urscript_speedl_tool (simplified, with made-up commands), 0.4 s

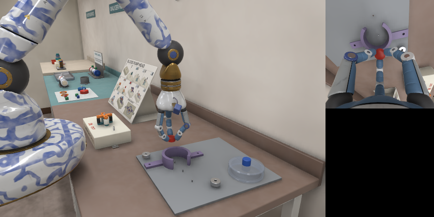R 21 320 700, 0 100 0, -93 0 36, 22, tips 0 -18 146, 16 10 146, -17 10 146. Base. Camera 411, -1 31 95, 100 2 0

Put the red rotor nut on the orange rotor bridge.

speedl(in_tool([-0.054, 0.154, -0.024, 0.01, -0.01, -0.70]), a=5)
rq_move(242)
set_thumb([0.000, 0.000, 0.000])
set_index([0.000, 0.000, 0.000])
set_middle([0.000, 0.000, 0.000])
set_base([0.000, 0.000, 0.000])
